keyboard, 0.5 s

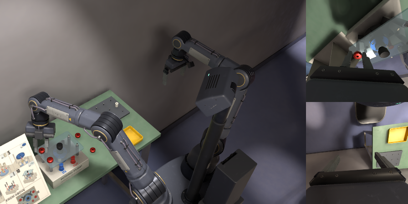R 253 1223 1399, 0 100 0, -74 0 -67, 110. L -304 1334 996, 1 95 -30, 100 0 2, 32. Base. Camera 1479, 9 71 70, 99 -12 0

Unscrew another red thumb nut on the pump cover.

L> d4 s2 e63
